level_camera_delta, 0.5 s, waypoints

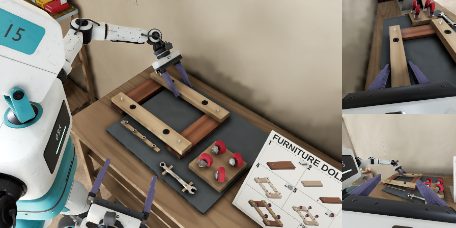R -108 822 550, 19 7 98, 93 29 -20, 128. L 61 1028 1122, 50 71 -50, -71 0 -71, 66. Base. Camera 1076, 1 73 69, 100 -1 0

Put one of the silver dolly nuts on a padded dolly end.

R500500500 L497478497501498500499 B500500500
